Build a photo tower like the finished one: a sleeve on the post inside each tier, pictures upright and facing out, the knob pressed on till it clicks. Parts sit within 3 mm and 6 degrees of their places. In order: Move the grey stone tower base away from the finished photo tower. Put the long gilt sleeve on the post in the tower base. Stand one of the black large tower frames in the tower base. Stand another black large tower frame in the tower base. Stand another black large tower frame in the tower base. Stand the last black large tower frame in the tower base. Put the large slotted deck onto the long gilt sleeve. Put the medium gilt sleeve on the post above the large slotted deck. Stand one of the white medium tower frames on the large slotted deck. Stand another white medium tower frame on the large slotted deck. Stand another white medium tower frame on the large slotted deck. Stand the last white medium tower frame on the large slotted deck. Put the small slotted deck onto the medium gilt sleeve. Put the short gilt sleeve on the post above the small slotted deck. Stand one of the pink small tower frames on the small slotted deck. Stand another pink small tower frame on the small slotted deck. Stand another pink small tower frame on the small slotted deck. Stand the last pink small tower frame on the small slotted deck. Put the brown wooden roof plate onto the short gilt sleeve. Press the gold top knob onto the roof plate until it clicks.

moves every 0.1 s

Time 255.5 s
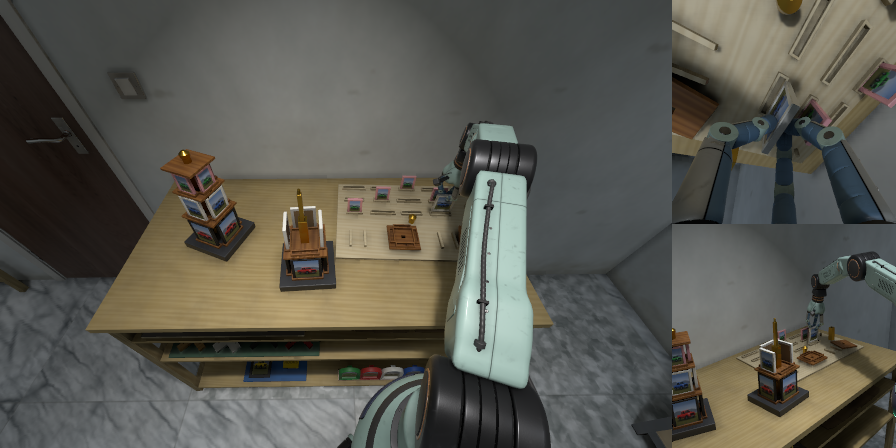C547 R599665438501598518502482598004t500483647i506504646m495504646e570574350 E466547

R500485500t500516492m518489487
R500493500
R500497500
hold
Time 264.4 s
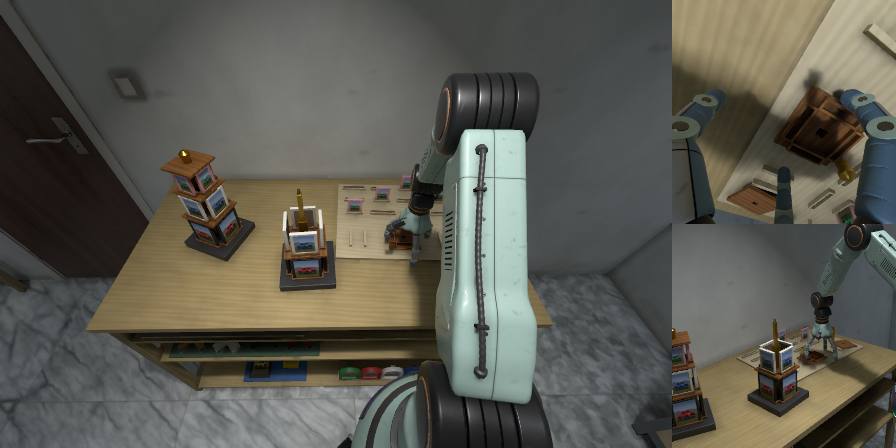C547 R558675390500600497501503600132t500426647i564537647m436537647e548544339 E466547

R498508502
R498514502
R499518501
R500516501
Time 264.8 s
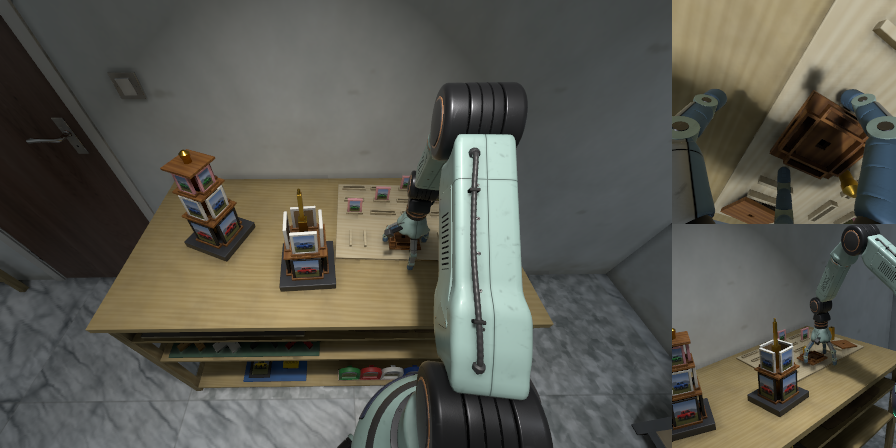C547 R558681390500600497501503600132t500426647i564537647m436537647e548548341 E466547

R500510501
R500505500
hold
hold
Rt500506500i496498500m504498500
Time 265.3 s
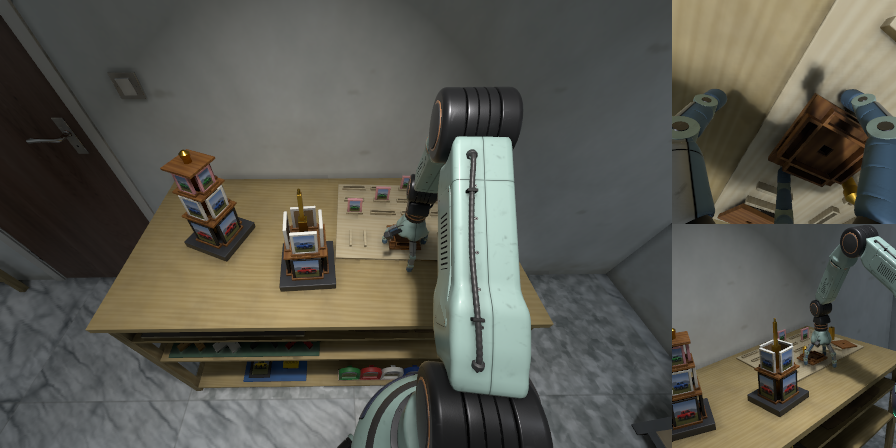C547 R558683390500600497501503600132t500426647i564537647m436537647e548550343 E466547

hold
Ri496498500m504498500
Rt500502500i496498500m504498500
Rt500501500i496497500m504498500
Rt500502500i500499500m500500499
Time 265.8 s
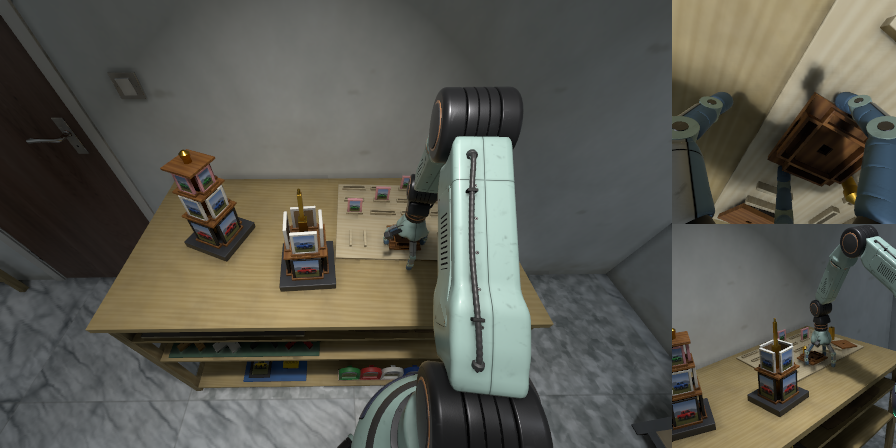C547 R558683390500600497501503600119t500432647i559533647m441534647e548550343 E466547

Rt500503500i501500500m499501500
Rt500503500m499501500
Rt500503500i500501500
Rt500503500
hold
Rt500502500
Rt500499500
Rt500501500i493496501m508496501
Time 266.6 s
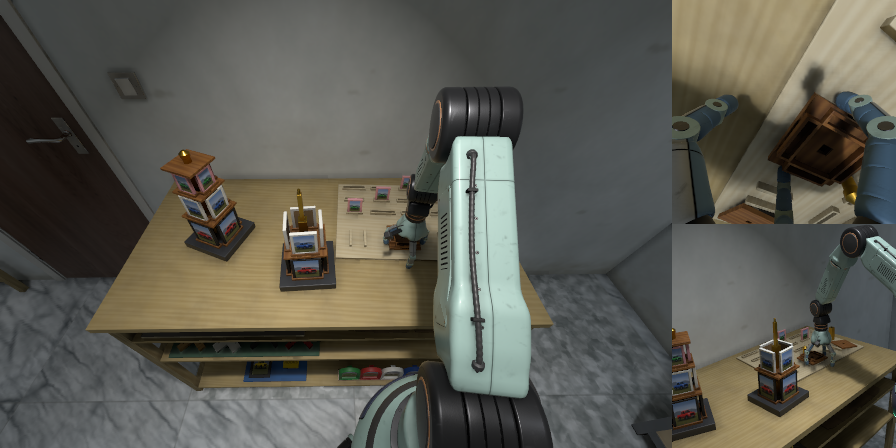C547 R558683390500600497501503600118t500438647i559534647m440535646e548550343 E466547

Ri496498500m505497500
Ri500501500m501500500
Rt500501500i500501500
Rt500501500i500501500
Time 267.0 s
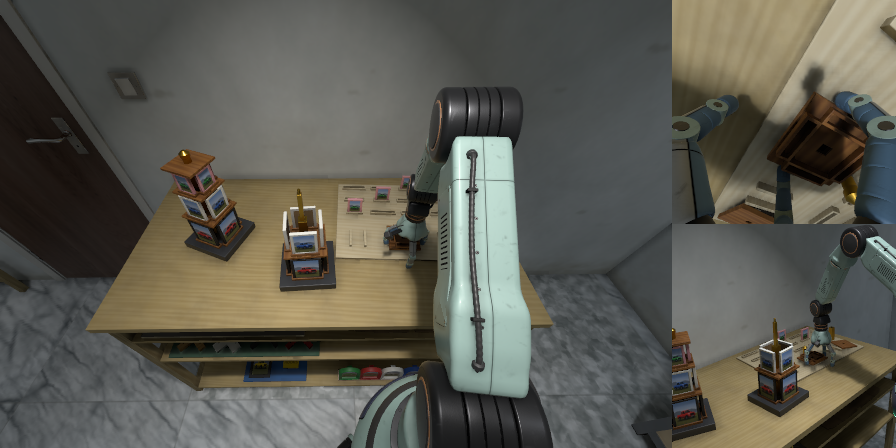C547 R558683390500600497501503600116t500438647i559534647m441534646e548550343 E466547

Rt500501500
Rt500502500
Ri493497501m507496501
Rt500509501i483491502m517490502
Rt500516500i473485500m527485500
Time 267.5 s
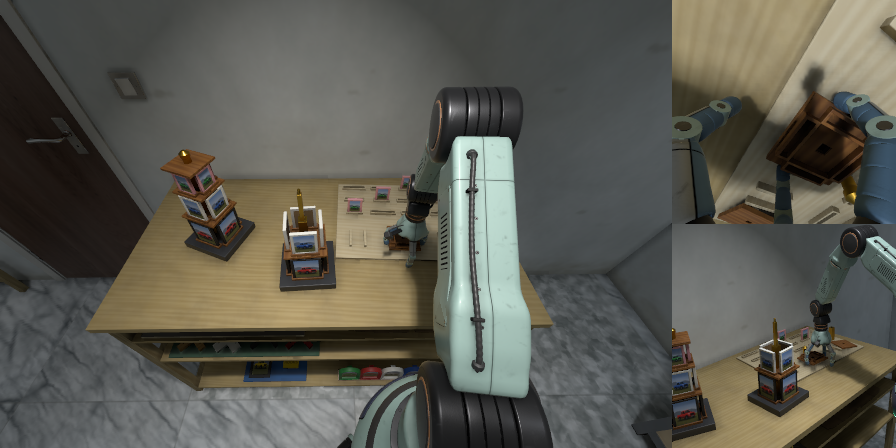C547 R558683390500600497501503600108t500444647i558531647m443530647e548550343 E466547

Rt500517500i472485500m528485500
Rt500511499i472488499
hold
Rt500501500
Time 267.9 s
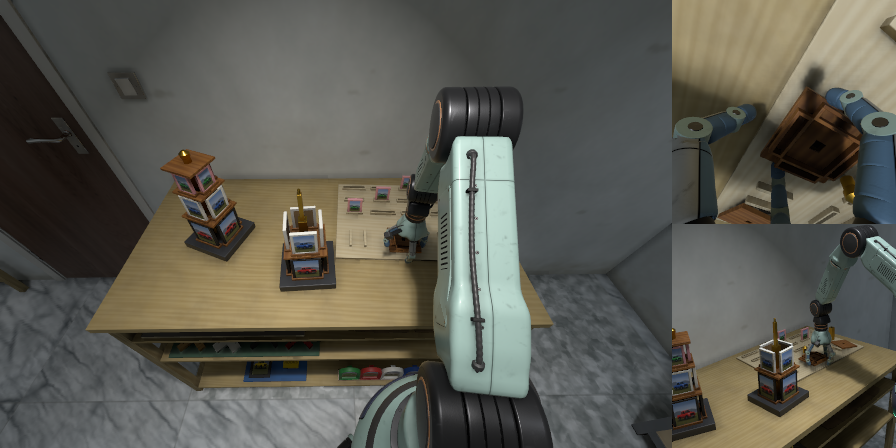C547 R558683390500600497501503600094t500458646i557523647m443522647e548550343 E466547

hold
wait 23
R500498500
R500495500
R500490500
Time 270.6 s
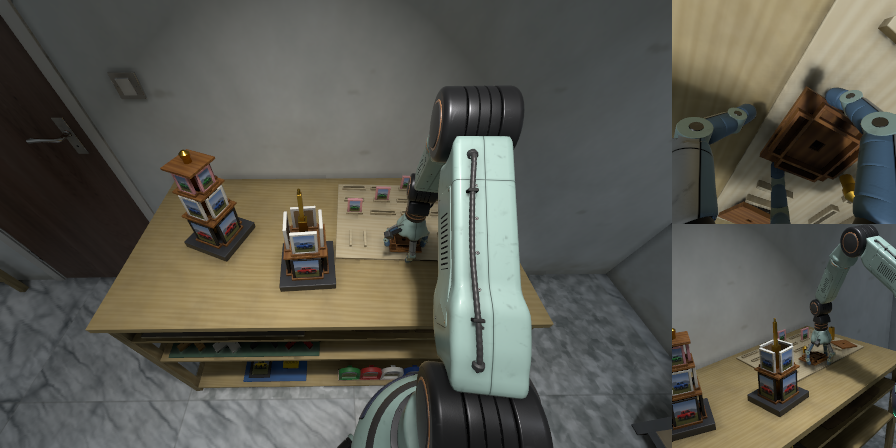C547 R558682390500600497501503600094t500458647i557523647m443522647e548549342 E466547

R500486500
R500485500
R500486500
R500491500
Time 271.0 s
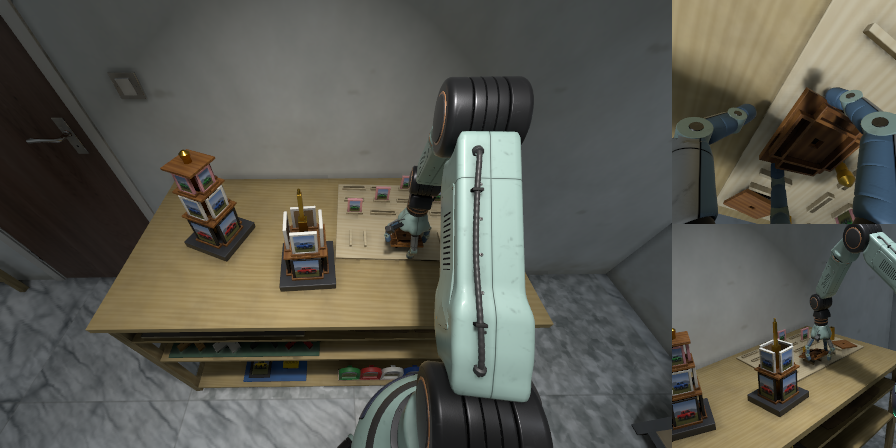C547 R558676390500600497501503600094t500458647i557523647m443522647e548545339 E466547

R500495500
hold
R500499500
hold
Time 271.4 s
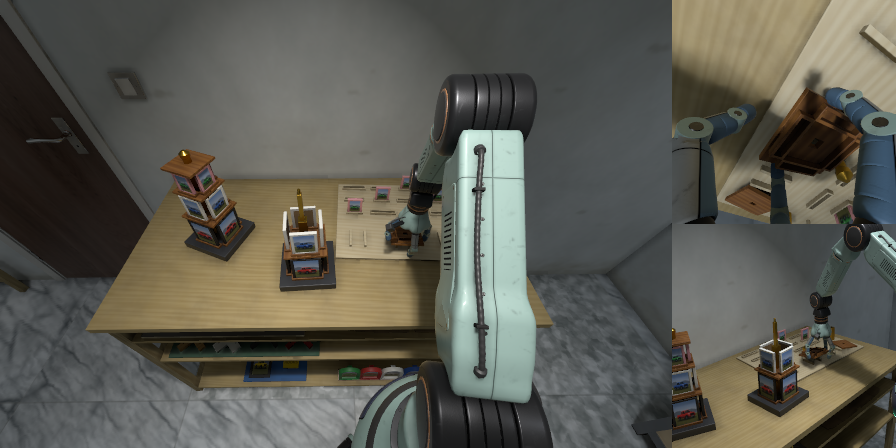C547 R558675390500600497501503600094t500458647i557523647m443522647e548544339 E466547

hold
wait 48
R499493499
R496484499
R488473497
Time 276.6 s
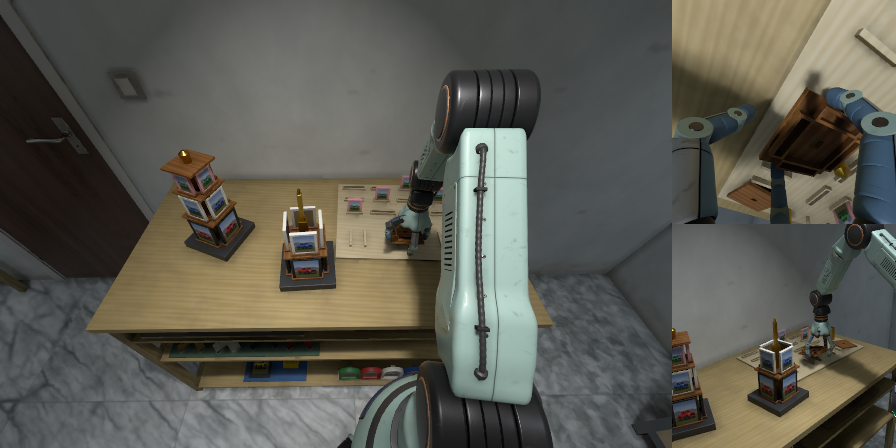C547 R557673390500600497501503600094t500458647i557523647m443522647e547542337 E466547

R479465494501500500500
R472459491
R468458490501499500500
R466458491503498500500
